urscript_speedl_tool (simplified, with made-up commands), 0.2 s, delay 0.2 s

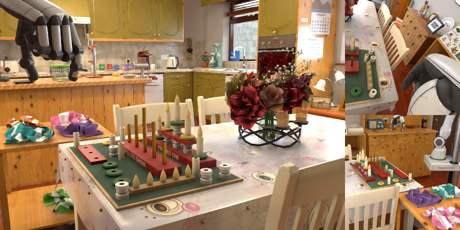R -265 33 726, 2 99 15, 99 0 -14, 46, tips 21 19 177, 22 112 178, 9 62 105, -14 57 94, -30 56 85. Camera 1136, 0 18 98, 100 1 0

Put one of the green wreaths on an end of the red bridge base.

speedl(in_tool([0.018, 0.007, 0.005, 0.00, 0.04, 0.05]), a=5)
rq_move(176)
set_thumb([0.000, 0.003, 0.002])
set_index([0.000, 0.019, 0.003])
set_middle([0.000, 0.000, 0.009])
set_ring([0.000, 0.001, 0.006])
set_little([0.004, 0.000, 0.005])
